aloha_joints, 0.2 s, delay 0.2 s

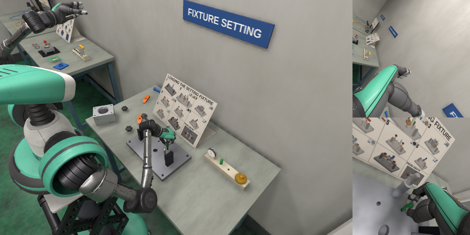R joints 28 26 -40 115 5 -96 57, 473 -117 80, 0 -1 -100, 97 -26 0, 7, tips 14 35 124, 24 57 125, 6 58 125, -10 43 56, -22 42 51. L joints 32 109 30 127 67 -80 144, 382 335 693, 96 -25 -10, -25 -97 -4, 96, tips 15 12 123, 21 -106 124, 4 -106 125, -13 -107 122, -28 -104 102. Torso joints 329. Base. Camera 8 -691 963, 50 53 -68, 73 -68 0
[0.562, 1.899, 0.524, 2.216, 1.169, -1.395, 2.505, 1.00, 0.015, 0.012, 0.123, 0.021, -0.106, 0.124, 0.004, -0.106, 0.125, -0.013, -0.107, 0.122, -0.028, -0.104, 0.102, 0.480, 0.447, -0.697, 2.001, 0.087, -1.671, 0.988, 0.07, 0.014, 0.035, 0.124, 0.024, 0.057, 0.125, 0.006, 0.058, 0.125, -0.010, 0.043, 0.056, -0.022, 0.042, 0.051, 0.329, 0.000, 0.000, 0.000]

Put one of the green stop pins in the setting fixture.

[0.562, 1.899, 0.524, 2.216, 1.169, -1.395, 2.504, 1.00, 0.015, 0.012, 0.123, 0.021, -0.106, 0.124, 0.004, -0.106, 0.125, -0.013, -0.107, 0.122, -0.028, -0.104, 0.102, 0.458, 0.460, -0.691, 2.007, 0.084, -1.634, 0.997, 0.00, 0.016, 0.051, 0.119, 0.022, 0.048, 0.122, 0.006, 0.052, 0.122, -0.011, 0.043, 0.056, -0.022, 0.042, 0.051, 0.329, 0.000, 0.000, 0.000]
